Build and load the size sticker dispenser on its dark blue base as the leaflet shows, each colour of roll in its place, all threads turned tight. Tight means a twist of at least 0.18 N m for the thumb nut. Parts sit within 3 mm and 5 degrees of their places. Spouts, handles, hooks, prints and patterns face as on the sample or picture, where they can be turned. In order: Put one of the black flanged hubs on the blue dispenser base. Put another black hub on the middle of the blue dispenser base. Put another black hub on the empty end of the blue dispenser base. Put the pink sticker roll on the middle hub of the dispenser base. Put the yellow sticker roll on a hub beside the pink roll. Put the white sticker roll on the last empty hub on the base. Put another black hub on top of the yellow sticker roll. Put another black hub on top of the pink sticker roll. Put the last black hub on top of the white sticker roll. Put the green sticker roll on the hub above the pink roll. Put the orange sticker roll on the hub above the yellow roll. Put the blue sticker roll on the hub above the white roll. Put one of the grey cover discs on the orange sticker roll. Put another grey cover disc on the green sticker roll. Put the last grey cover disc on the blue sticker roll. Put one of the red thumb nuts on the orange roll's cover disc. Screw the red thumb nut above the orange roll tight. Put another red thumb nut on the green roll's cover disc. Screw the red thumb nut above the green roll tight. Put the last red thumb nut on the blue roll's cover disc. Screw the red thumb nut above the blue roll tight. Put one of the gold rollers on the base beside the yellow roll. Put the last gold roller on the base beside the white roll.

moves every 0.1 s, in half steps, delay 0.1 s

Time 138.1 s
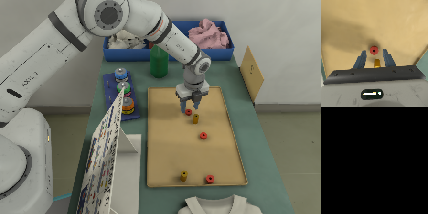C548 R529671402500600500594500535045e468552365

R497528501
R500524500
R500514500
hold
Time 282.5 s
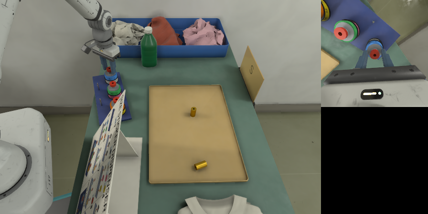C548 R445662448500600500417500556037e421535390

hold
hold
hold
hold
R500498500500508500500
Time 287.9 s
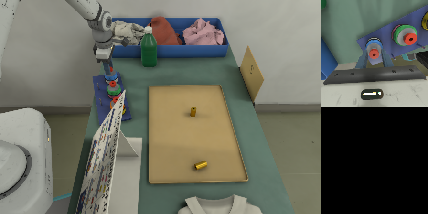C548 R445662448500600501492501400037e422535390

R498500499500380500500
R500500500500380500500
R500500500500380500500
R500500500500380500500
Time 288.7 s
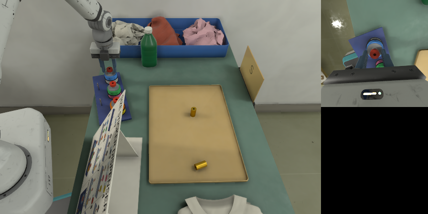C548 R445662448500600501599500512037e422535390

R500500500500380500500
R500500500500380500500
R500498500500380500500
R500500500500380500500
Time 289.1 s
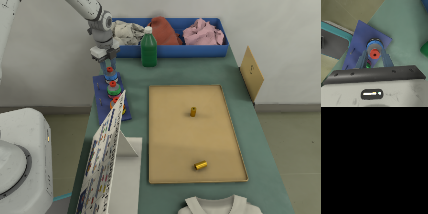C548 R445662448500600500557500582037e422535390

R500500500500380500500
R500500500500382500500
R500498500502382501500
R500498500502380501500
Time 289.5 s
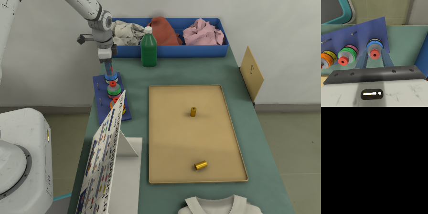C548 R445662448500600500479500598037e421535390

R500500500500380500500
R500500500500404500500
R500500500500450500500
hold
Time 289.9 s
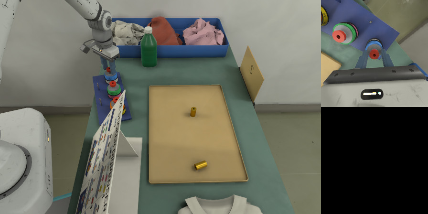C548 R445662448500600500419500559037e421535390

R500500500500498500500
R498500499500500500483
hold
hold
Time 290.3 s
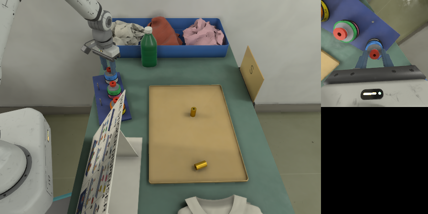C548 R445662448500600500418500557037e422535390

hold
hold
hold
R500500500500524500500
R500500500500568500500
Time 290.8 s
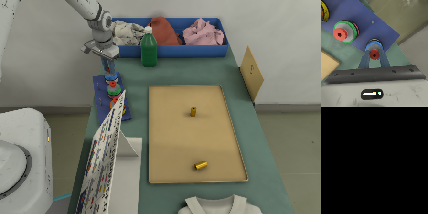C548 R445662448500600500418500557025e421535390

R500500500500604500500
R500500500500618500500
R503500499500620500500
R501500498500620500500
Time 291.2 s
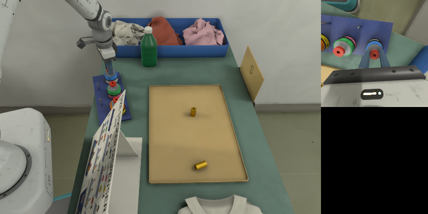C548 R445662448500600500465500594025e421535390

R501500498500620500500
R501500498500620500500
R502500497500618500500
R502500497498618499500
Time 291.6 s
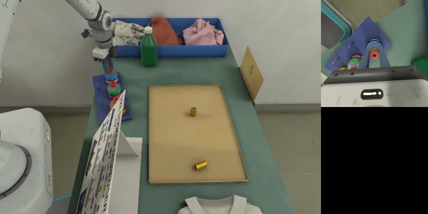C548 R445662449500600501546500589025e422535390

R500500496498620499500
R500500496498620499500
R500500496498620499500
R499500495498620499500
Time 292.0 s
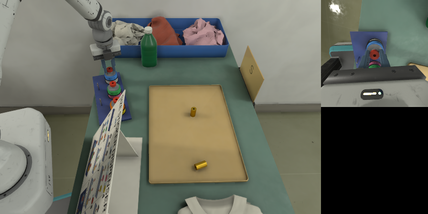C548 R445662449500600501596500526025e422535390

R499500495498620499500
R499500495498618499500
R499500495497618501500
R496500495497620501500
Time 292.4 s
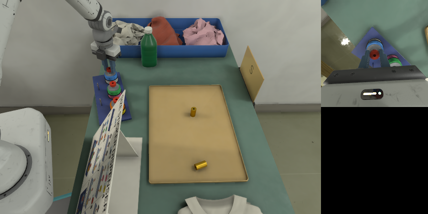C548 R445662449500600501584501447025e422535390

R496500495499620502500
R496500495499620502500
R495500497499618502500
R495500497499618502500
